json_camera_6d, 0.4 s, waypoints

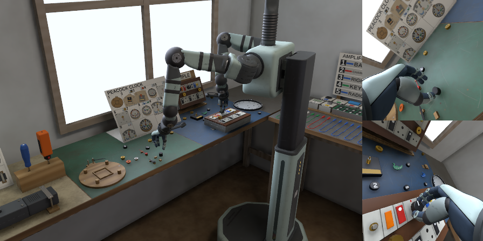R 249 -62 1938, 2 92 40, 30 -39 87, 20, tips 12 23 104, 21 56 105, 4 55 105, -8 36 47. L -102 127 1583, 2 92 40, 67 28 -68, 32, tips 13 -17 105, 20 -62 106, 5 -62 105, -8 -34 55. Base. Camera 800, -2 -92 -40
{"right": {"position": [0.249, -0.062, 1.938], "rotation": [-0.953, -0.101, 0.285, 0.301, -0.386, 0.872], "gripper": 0.020, "thumb": [0.012, 0.023, 0.104], "index": [0.021, 0.056, 0.105], "middle": [0.004, 0.055, 0.105], "ring": [-0.008, 0.036, 0.047]}, "left": {"position": [-0.102, 0.127, 1.583], "rotation": [0.740, -0.284, 0.610, 0.673, 0.280, -0.685], "gripper": 0.032, "thumb": [0.013, -0.017, 0.105], "index": [0.020, -0.062, 0.106], "middle": [0.005, -0.062, 0.105], "ring": [-0.008, -0.034, 0.055]}, "base": [0.000, 0.000, 0.000]}

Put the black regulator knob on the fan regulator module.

{"right": {"position": [0.249, -0.058, 1.939], "rotation": [-0.954, -0.101, 0.284, 0.300, -0.385, 0.873], "gripper": 0.005, "thumb": [0.015, 0.042, 0.098], "index": [0.019, 0.046, 0.102], "middle": [0.004, 0.046, 0.101], "ring": [-0.008, 0.036, 0.047]}, "left": {"position": [-0.102, 0.127, 1.583], "rotation": [0.740, -0.284, 0.610, 0.673, 0.281, -0.685], "gripper": 0.032, "thumb": [0.012, -0.017, 0.104], "index": [0.020, -0.062, 0.106], "middle": [0.005, -0.062, 0.105], "ring": [-0.008, -0.034, 0.056]}, "base": [0.000, 0.000, 0.000]}
